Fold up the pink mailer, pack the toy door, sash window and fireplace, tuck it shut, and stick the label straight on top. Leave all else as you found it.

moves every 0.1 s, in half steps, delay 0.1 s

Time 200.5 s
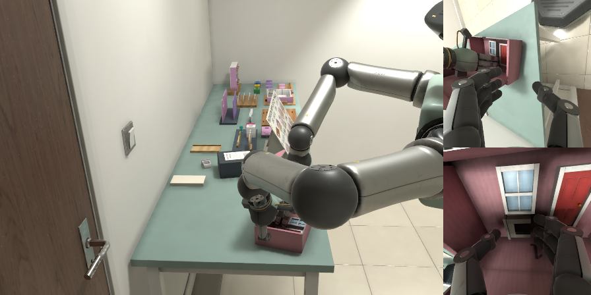C524 R546696551479596519462510408058t500461645i523537647m500537647r477538647e595584587 L528667494522581554474559423055t500537645i523465646m500465646r477465646e540585387

R549420473t500490500i500510500m500510500r500509500 L489470517500474473500t500506500m500494500
R554420468498502499500t500488500i500511500m500511500r500511500e513444497 L491470518500474473500
R555430478496506498500t500488500i500511500m500512500r500512500 L489470517502474474500r500498500
R560442496493512496500t500488500i500511500m500512500r500512500 L488470516502474474500
R566464524487522496500t500488500i500511500m500511500r500511500 L488472519502476474500
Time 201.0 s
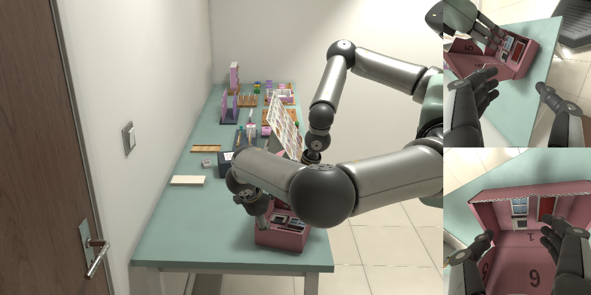C524 R560677545481597518457508410090t500446645i523553647m500554647r477553647e601571590 L524659498528574561509562422066t500542645i523459646m500459646r477459646e539585388

R573480547483528494500t500489500i500512499m500511499r500511499 L488470519500474473500
R574490559481530493500t500490500i500511499m500510499r500510499 L490470520500474473500
R574490559481532493500t500492500e592506577 L489470517502474474500e499500502
R567488558481532493500t500493500m500504500r500504500e599506571 L489470517502474474500
R558488560482532496500t500496500e604512565 L490470515503474472500
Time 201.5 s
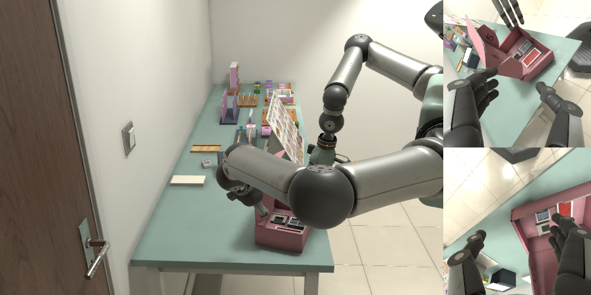C524 R581672561490599503432495427118t500432645i523567646m500567646r477567647e625572611 L520650504530565570546554429066t500543645i523459646m500459646r477459646e539586389

R537492565482532496500t500499500e597518552 L490472515502476474500
R516496571481532493500 L488472516502476474500
R491498576481530493500 L488470519502476474500
R473500578483532494500 L489472517500474473500
R463500580483532494500 L489470517500474473500
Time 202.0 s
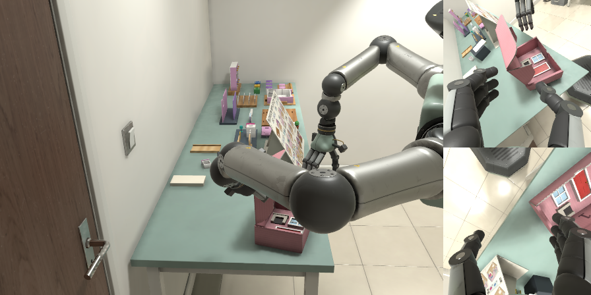C524 R580672581494599488413489453119t500431645i523567646m500568647r477568647e646577621 L517642509529557577573539444066t500543645i523459646m500459646r477459646e539588388

R457500577483530494500 L490470515503474472500
R452498566482530496500 L490472515502474474500
R445498553482532496500e472504493 L490472515502476474500
R436500535482532496500 L491470518502476474500
R427498517484530496500 L494476521501478476500
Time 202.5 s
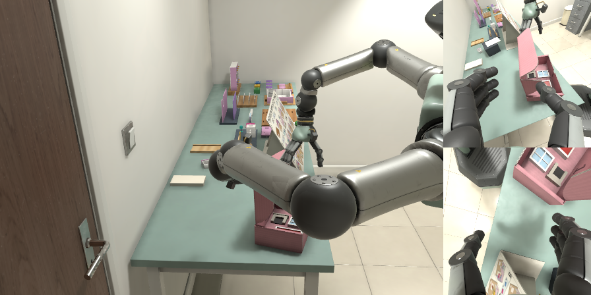C524 R566671595493596474403488479119t500431645i523567646m500568647r477568647e642580621 L513635513524550584590520462066t500543645i523459646m500459646r477459646e539590387

R421500501485530495500 L504486538502484483500
R414500493482532496500 L518498554500490491500
R412500488482532496500 L527508567e472502547
R415500487482532496500 L532512576500498500500e470500556
R415500487482532496500 L534514579e469502563
